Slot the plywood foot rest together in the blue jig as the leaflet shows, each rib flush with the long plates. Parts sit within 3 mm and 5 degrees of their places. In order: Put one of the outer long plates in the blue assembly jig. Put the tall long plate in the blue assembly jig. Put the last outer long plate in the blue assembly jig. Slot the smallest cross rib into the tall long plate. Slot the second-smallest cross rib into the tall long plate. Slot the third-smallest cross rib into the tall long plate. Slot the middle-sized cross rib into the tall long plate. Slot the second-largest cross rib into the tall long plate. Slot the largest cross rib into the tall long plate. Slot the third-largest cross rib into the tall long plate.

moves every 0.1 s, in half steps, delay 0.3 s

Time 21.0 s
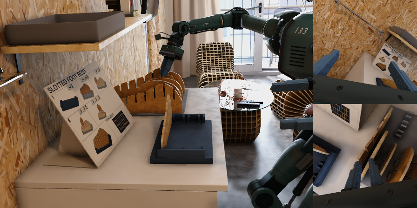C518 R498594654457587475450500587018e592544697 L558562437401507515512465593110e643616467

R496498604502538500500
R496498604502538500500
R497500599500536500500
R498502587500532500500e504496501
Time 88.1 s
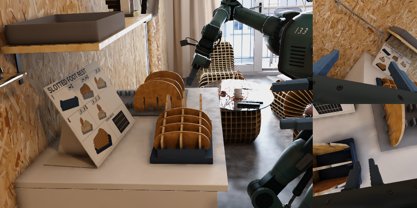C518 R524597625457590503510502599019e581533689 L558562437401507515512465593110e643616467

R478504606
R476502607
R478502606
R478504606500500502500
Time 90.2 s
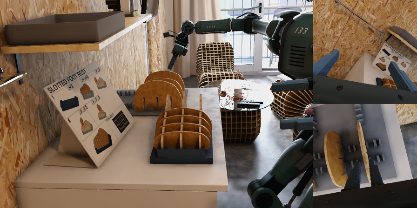C518 R507600712456589505512500599019e607551702 L558562437401507515512465593110e644616467

R486528501
R492518502
R496510499
hold
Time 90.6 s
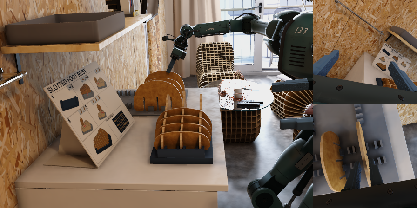C518 R505605712455589505512500599019e604551702 L558562437401507515512465593110e644616467

R498500500
R500500500500502500482
R500500500
hold
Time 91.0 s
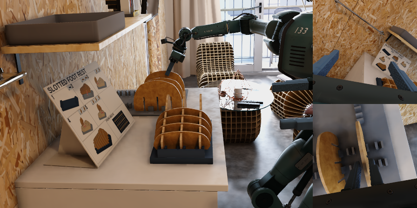C518 R503607712455589505512500599019e603550701 L558562437401507515512465593110e644616467

hold
R500496500
R500484500
R500466500
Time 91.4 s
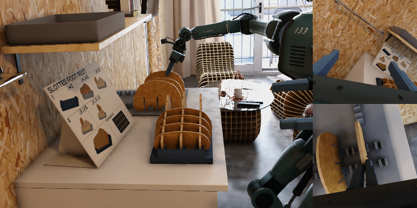C518 R503607712455589506513500599006e603550701 L558562437401507515512465593110e644616467

R500448500
R501436496
R505428478500500502500
R508428457
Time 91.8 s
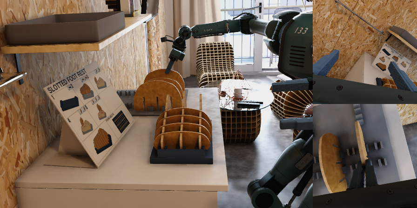C518 R503604712455589505513500599006e603550701 L558562437401507515512465593110e644616467

R513428435502500501500
R516430422502500501500
R516436414
R515444408500502502500
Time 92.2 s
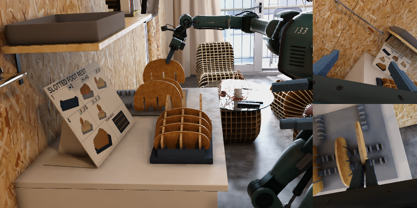C518 R505590708454589506513500599006e604549702 L558562437401507515512465593110e644616467

R514456404
R514464398e482476492
R513474394
R513480392
